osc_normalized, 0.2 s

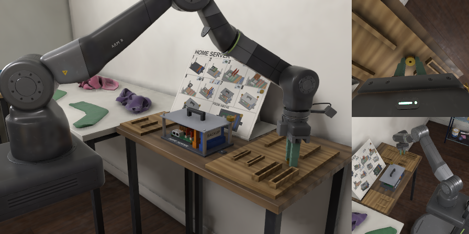R 635 -344 27, -1 0 -100, -62 -78 0, 25. Base. Camera -114 -820 446, 56 76 -32, 80 -60 -2

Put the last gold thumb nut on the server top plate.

[-0.003, 0.002, 0.055, 0.003, 0.003, 0.000, 0.65, 0.000, 0.000, 0.000]
